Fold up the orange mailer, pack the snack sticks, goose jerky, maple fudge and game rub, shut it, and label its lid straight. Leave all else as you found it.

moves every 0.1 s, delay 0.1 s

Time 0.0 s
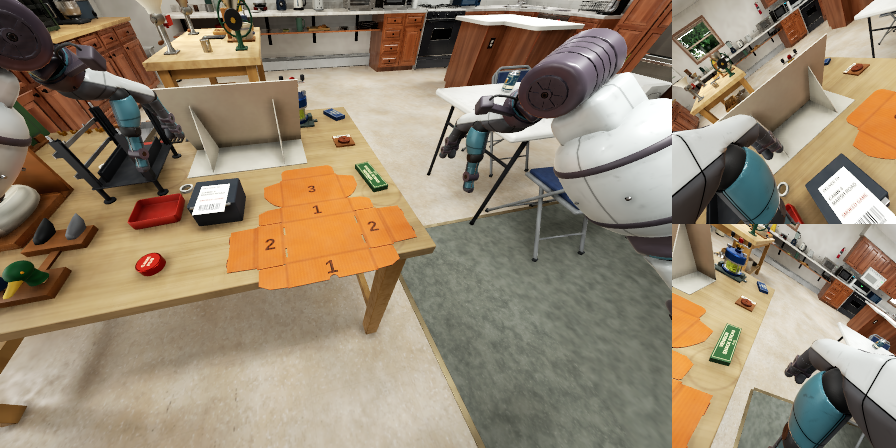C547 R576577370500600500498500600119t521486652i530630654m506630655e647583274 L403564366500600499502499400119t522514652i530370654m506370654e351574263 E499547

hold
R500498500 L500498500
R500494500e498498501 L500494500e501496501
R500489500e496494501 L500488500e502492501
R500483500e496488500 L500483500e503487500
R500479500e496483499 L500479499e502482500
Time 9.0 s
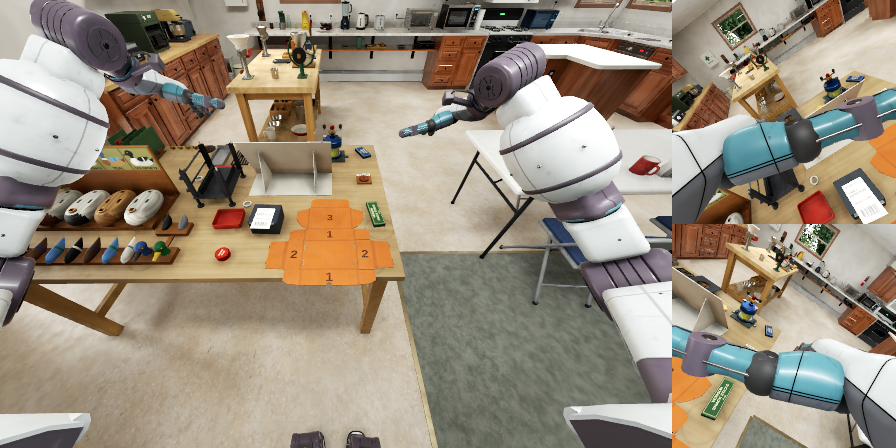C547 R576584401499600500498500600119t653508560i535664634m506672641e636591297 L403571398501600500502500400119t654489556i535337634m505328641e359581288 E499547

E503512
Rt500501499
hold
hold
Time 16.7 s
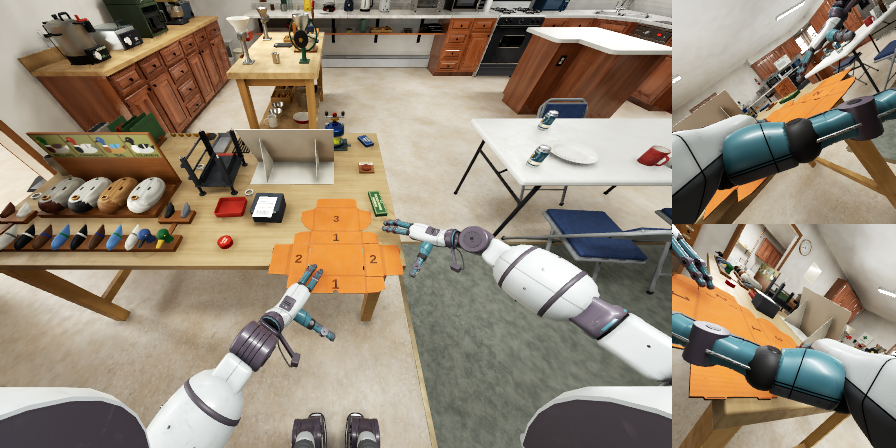C550 R570679379474594523422466552119t654511555i535664634m506672641e647612257 L479687318508592537461537416119t654489555i534336634m506328641e405642179 E500550

R501515557500488505500 L526511477
R498517549499491505500 L518508483
R496515540499493504500 L508504491
R497511527499495502500
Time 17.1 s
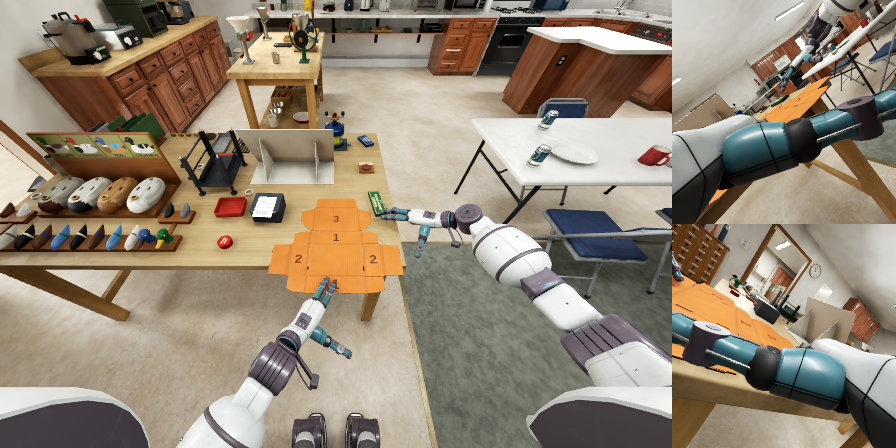C550 R570684400463591518418459539119t654511555i535664634m506672641e627620278 L488691310507592538461537416119t654489555i534336634m506328641e414642171 E500550

R498506513500498500500
hold
hold
hold
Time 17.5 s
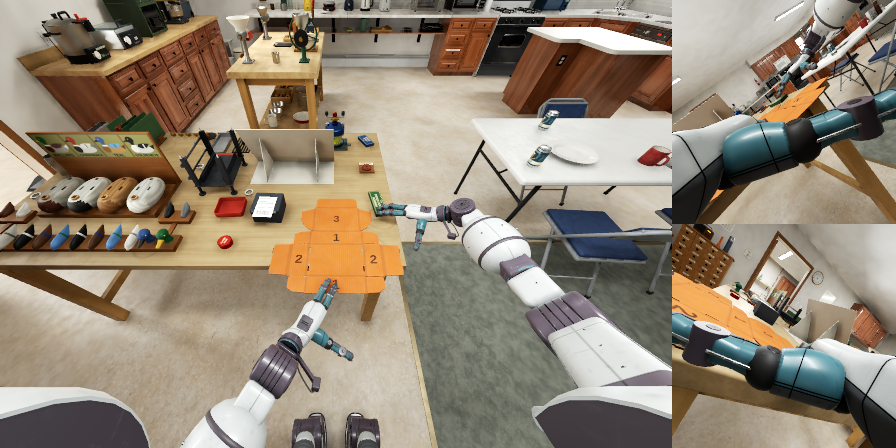C550 R569686405461591517417458536119t654511555i535664634m506672641e623620282 L488691310508592537461537416119t654489555i534336634m506328641e414642171 E500550

hold
hold
L500501500
R500501500 L500501500
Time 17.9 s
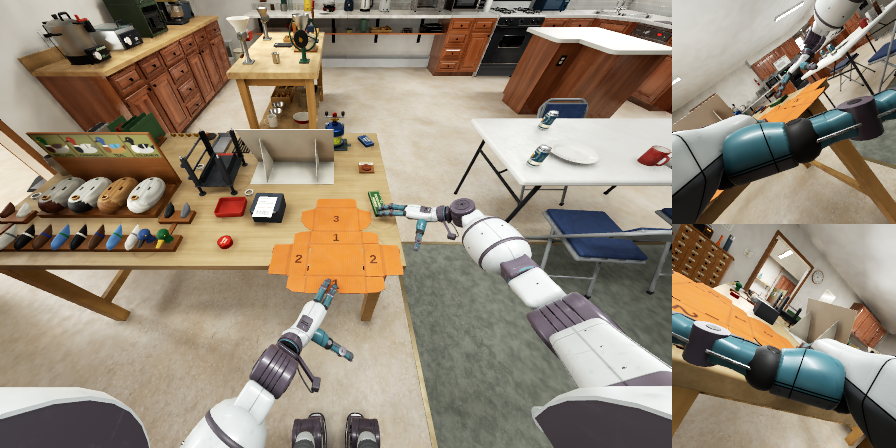C550 R570686405461591517417458536119t654511555i535664634m506672641e624620282 L488691310508592537461537416119t654489555i534336634m506328641e414642171 E500550

hold
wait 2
L499506500
L498512499500501500500
L498516498
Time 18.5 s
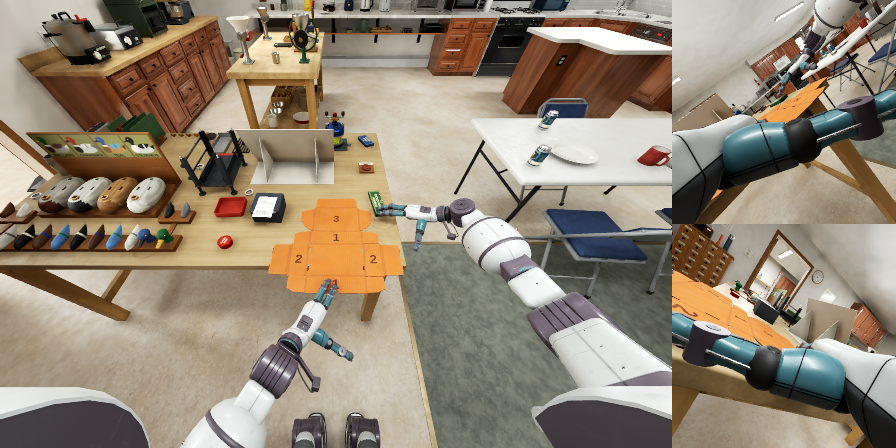C550 R569686405461591517417458536119t654511555i535664634m506672641e623620282 L488692310508592537461537416119t654489555i534336634m506328641e414642171 E500550

L497516498500501500500m501501500
L498514499
R499500500 L498511499m501503501
R488500499e501500499 Lm501503502
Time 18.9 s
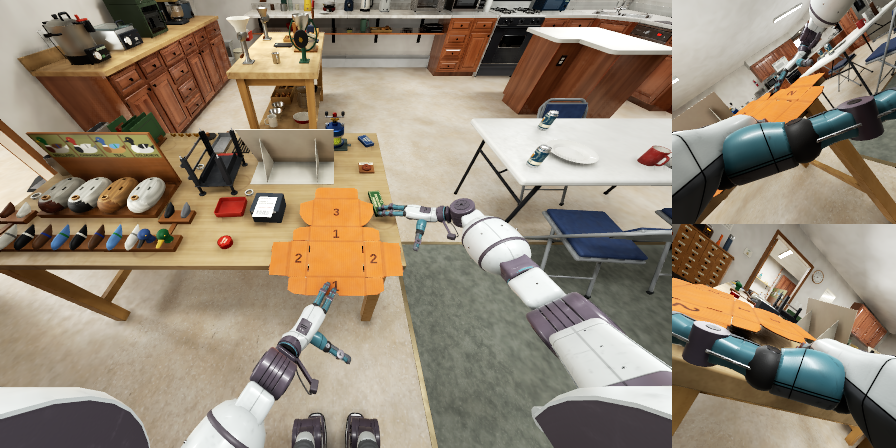C550 R569686405461591517417458536119t654511555i535664634m506672641e623620282 L487698309508592538460538416119t654489555i534336634m506327640e413642171 E500550

R476500497500501500500e500503498 L500502500m500503503
R468500496e497505496
R467500496500501500500e495506497 Lm499501502
R471500497e495505498 Lm498499500
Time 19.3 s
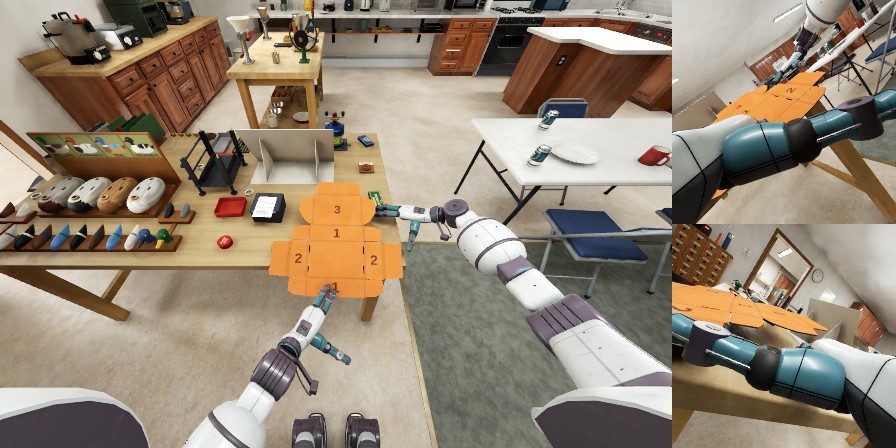C550 R560686404462591517417458537119t654511555i535664634m506672641e622622281 L487699309508592538460538416119t654489555i534336634m507330642e414642171 E500550

R478501497e496505499 L500500500m498497498
R488500499e498503499 L500492501m498496496
Re499501499 L501484502m499496496
L502478504m501499498
